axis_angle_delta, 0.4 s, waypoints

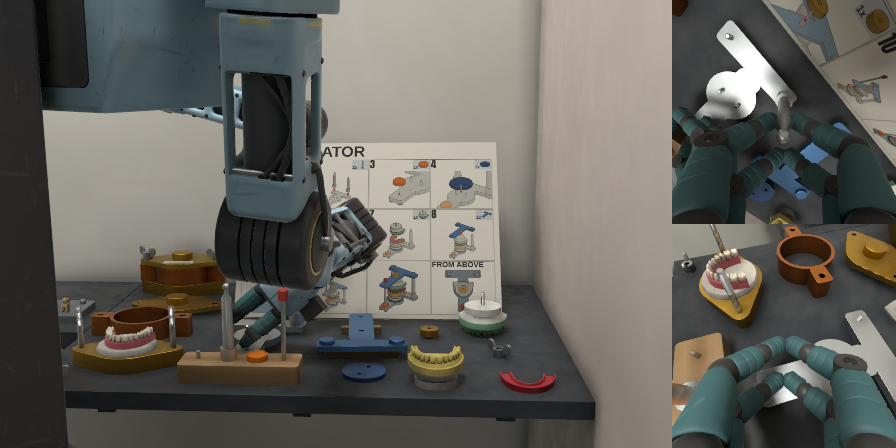R 312 95 40, -25 71 -66, 94 34 0, 0, tips 19 -5 130, 19 8 131, -19 6 129, -19 -7 130. L 433 92 93, 0 -1 -100, 99 -11 0, 8, tips 18 12 130, 19 -12 130, -19 -5 130, -19 6 130. Base. Camera -428 -743 398, 73 65 -19, 66 -75 -1

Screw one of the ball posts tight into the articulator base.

right position: -0.2 -0.1 -0.6; rotation: -0.46 -0.60 -0.66 0.7; thumb: 0.0 0.1 0.0; index: 0.0 -0.4 -0.2; middle: 0.0 -0.3 0.0; ring: 0.0 0.2 0.0
left position: -1.5 1.2 0.0; rotation: 0.00 0.00 -1.00 60.3; gripper: 0.0; thumb: 0.0 -1.4 -0.6; index: 0.0 2.1 -1.1; middle: 0.0 1.9 -1.1; ring: 0.0 -1.9 -1.1
base: 0.0 0.0 0.0
